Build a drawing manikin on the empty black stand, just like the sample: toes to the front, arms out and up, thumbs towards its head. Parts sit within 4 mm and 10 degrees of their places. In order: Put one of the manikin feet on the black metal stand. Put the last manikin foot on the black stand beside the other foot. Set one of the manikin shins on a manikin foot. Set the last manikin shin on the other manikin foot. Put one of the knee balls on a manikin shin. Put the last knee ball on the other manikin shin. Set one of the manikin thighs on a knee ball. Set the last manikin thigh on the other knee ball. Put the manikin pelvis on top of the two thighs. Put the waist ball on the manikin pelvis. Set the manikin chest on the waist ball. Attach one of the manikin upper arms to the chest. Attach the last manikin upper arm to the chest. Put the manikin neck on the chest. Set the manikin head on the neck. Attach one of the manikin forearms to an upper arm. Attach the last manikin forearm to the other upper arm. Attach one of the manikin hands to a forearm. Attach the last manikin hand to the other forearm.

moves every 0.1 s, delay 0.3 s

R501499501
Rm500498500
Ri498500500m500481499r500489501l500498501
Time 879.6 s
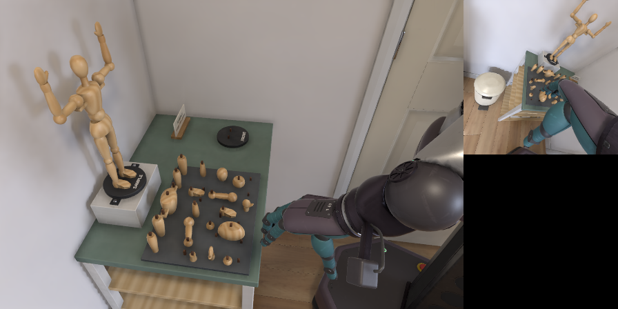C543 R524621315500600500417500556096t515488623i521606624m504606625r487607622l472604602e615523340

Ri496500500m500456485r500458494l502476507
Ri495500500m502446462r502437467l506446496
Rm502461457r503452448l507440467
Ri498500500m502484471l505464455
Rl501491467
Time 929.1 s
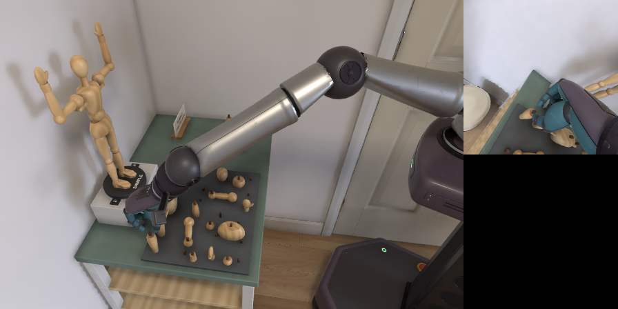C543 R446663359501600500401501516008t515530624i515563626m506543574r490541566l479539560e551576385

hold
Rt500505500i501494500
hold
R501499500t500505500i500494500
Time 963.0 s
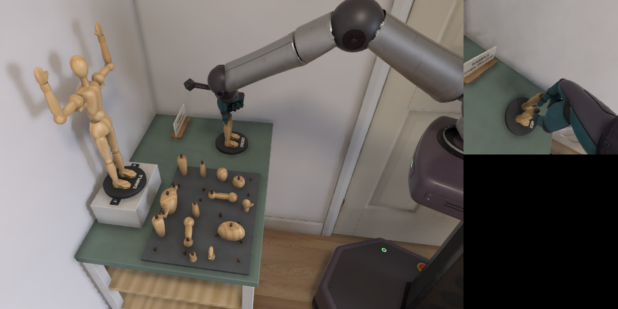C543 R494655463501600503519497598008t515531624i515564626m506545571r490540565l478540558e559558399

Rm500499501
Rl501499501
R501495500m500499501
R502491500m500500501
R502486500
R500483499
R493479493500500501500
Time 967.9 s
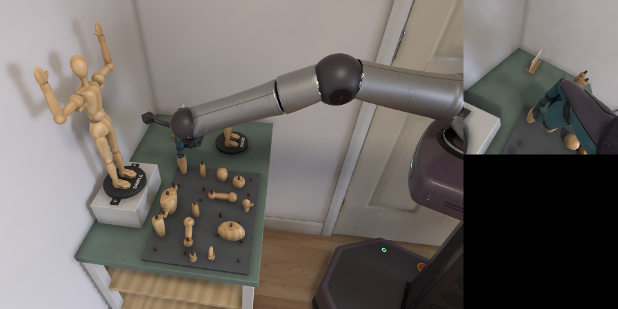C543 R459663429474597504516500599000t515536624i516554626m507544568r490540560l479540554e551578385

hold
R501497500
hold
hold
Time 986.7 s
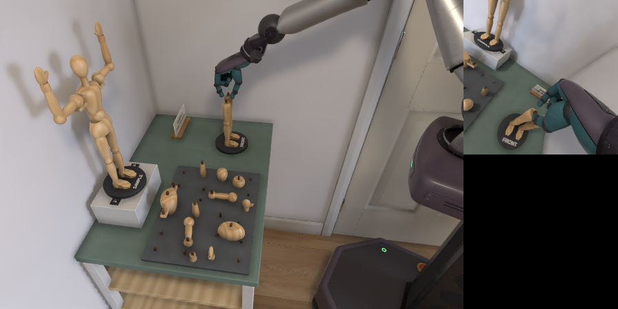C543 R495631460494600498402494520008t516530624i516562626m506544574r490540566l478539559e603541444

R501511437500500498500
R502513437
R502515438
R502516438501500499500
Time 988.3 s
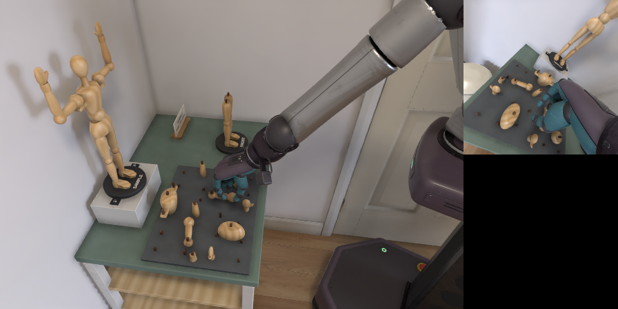C543 R496657375499600500402499520008t516530624i516562626m506544574r490540566l478539559e577534365

hold
hold
R501499500
hold
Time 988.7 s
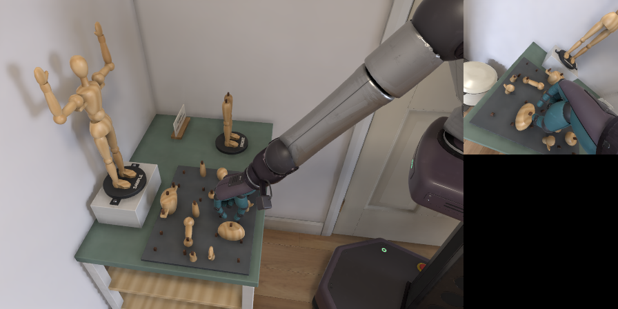C543 R496665370500600500402500520008t516530624i516562626m506544574r490540566l478539559e574541355

R501500500
R501505500
R501511500
R501515500
R501516501
R501513500
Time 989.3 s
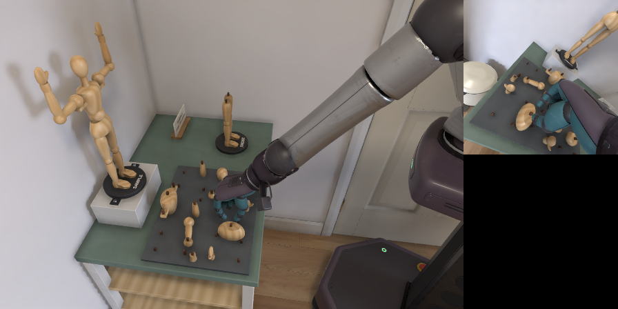C543 R496666370500600500402500520008t516530624i516562626m506544574r490540566l478539559e573542355

R502510500
R502505500
hold
hold
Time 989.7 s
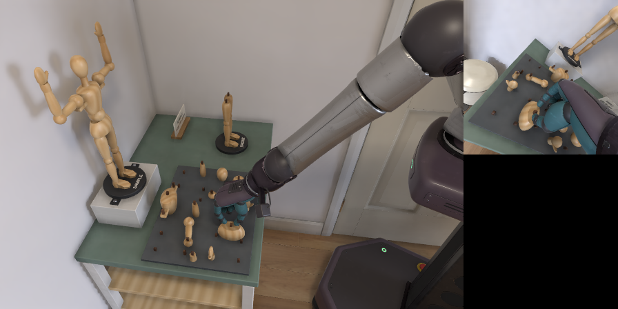C543 R496672370500600500402500520008t516530624i516562626m506544574r490540566l478539559e571547353

Rt499505500i500495500
hold
Rt500505500i501494500
Rt500505500i501494500
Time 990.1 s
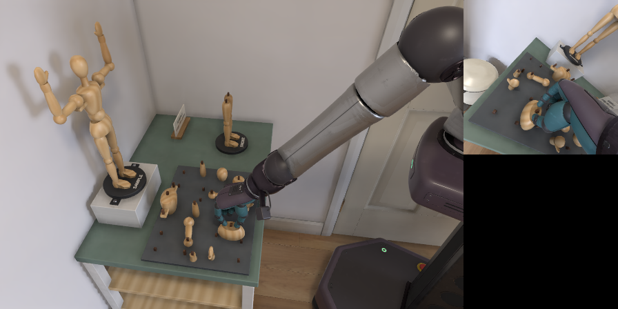C543 R496673370500600500402500520007t515531624i516562626m506544574r490540566l478539559e570548352

Rt500505500i500494500
Rt500501499i500496499
Rt501505498i501494497m500500498r500500499l501500499
Rt501507497i501493496m500500497r500500497l501500497
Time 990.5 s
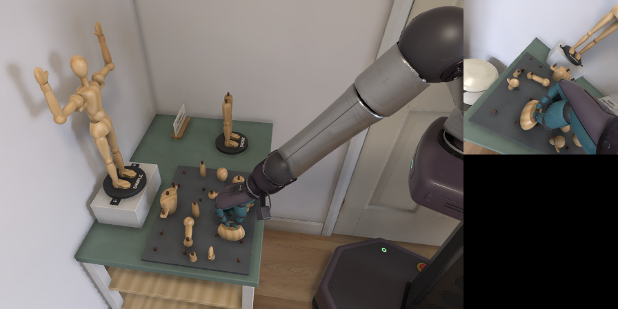C543 R496673370500600500402500520000t515536625i516555626m506544574r490540566l478539559e570548352

Rt501510497i501497498m500500497
Rm500500497r500500497l500500497
R501497500t501507498i501495498m500500497r500500497
R501495500i501493497m500500497l500500498
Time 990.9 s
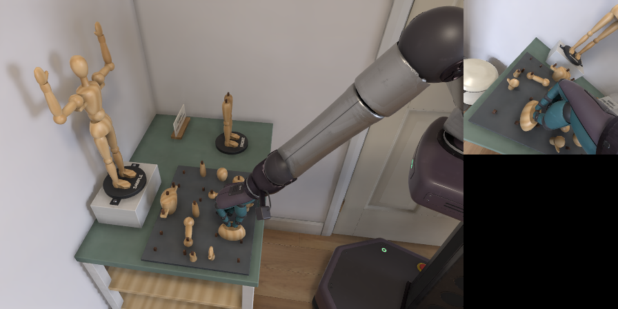C543 R496673370500600500402500520000t515536624i516553626m506544572r490540564l479539557e570548352

R501491500m500500497r500500497l500501498
R501486500
R501481500i501493498m500500497r499501498l500501498
R501477500
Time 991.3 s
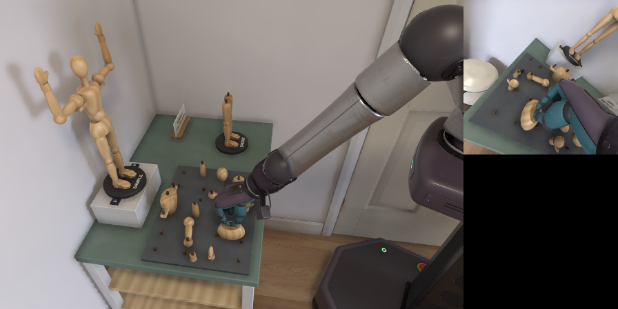C543 R496672370500600500402500520000t515537624i516554625m506544568r491540560l479539554e571548352

R501476500
R501483501m500501499r500502499l500501500
R501491501
hold
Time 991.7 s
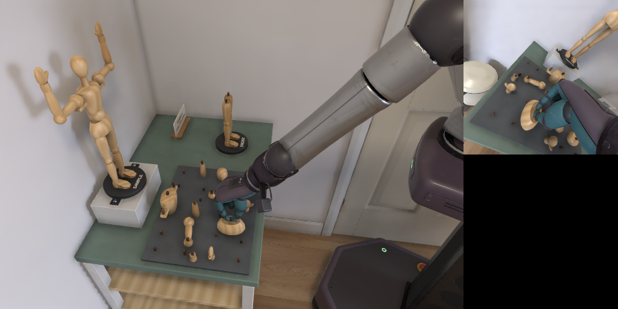C543 R496666369500600500402500520000t515537624i516554625m507544565r490541558l478541552e573543354

hold
R501490504500501500500
R502481509500504500500
R502472518500510500500
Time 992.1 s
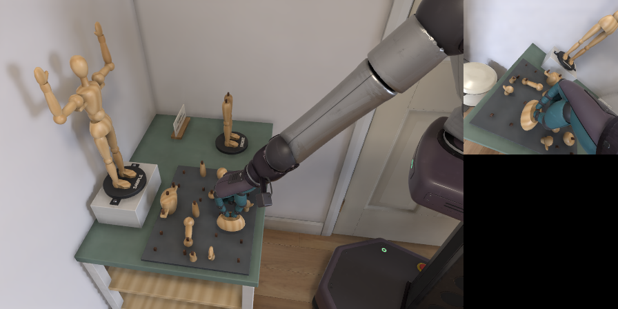C543 R496663370500600500402500520000t515537624i516554625m507545564r490543557l478542552e575540356

R501469527500516500500
R500468535500520500500
R500469541500522500500e510489504
R501470544500523500500e508491505
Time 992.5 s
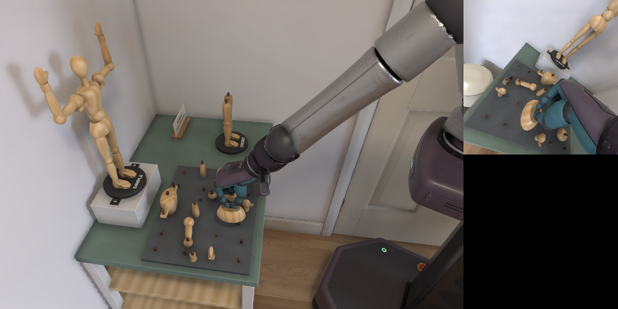C543 R496656374500600500404500527000t515537624i516554625m507545564r490543557l478542552e577536357

R501471546501523500500e505493505
R501474547501523500500
R500475547501523501500
R501476547500523501500
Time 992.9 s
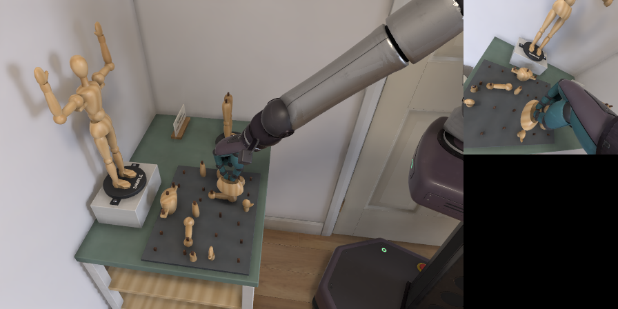C543 R496645389500600500415500553000t515537624i516554625m507545564r490543557l478542552e582532359

R501477548500523500500
R501478549500523500500
R501479549501523500500
R501479549501522500500
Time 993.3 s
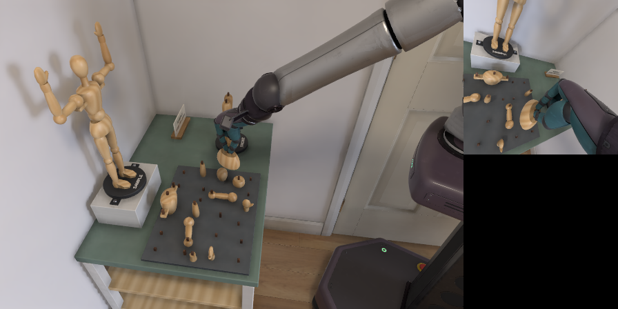C543 R496636406499600500434499575000t515537624i516554625m507545564r490543557l478542552e582531361

R501479549501522500500
R501481549501523500500
R501482550501523500500
R500482550500523501500
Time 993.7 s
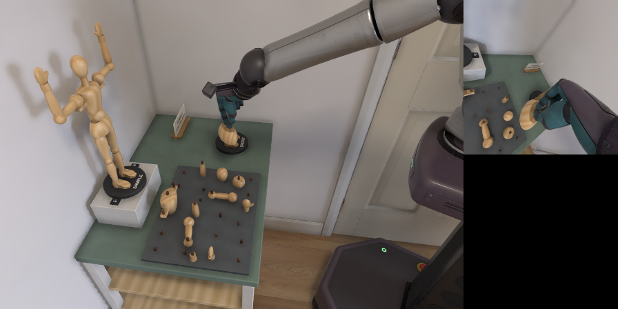C543 R495629423499600501458499591000t515537624i516554625m507545564r490543557l478542552e579532364

R501483551500523501500
R501485551500523500500
R501486551501522500500
R501489548501521500500
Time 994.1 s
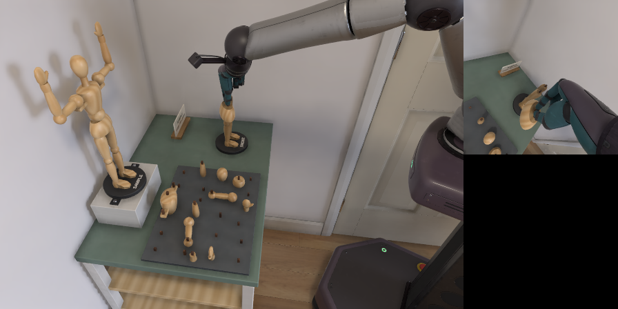C543 R495623442499600501486498599000t515537624i516554625m507545564r490543557l478542552e573536370

R501493543501518500500
R501499534500513500500
R501504524500507500500
R502504513
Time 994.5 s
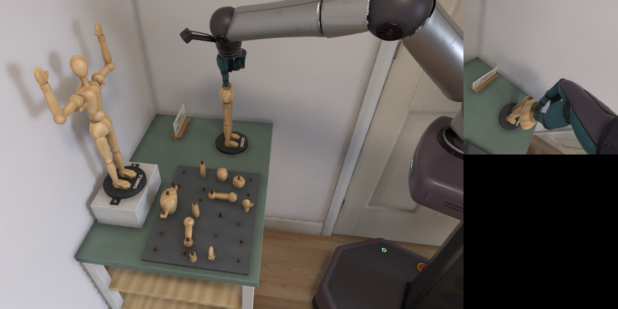C543 R495618460500600502513498599000t515537624i516554625m507545564r490543557l478542552e566544379

hold
hold
hold
hold
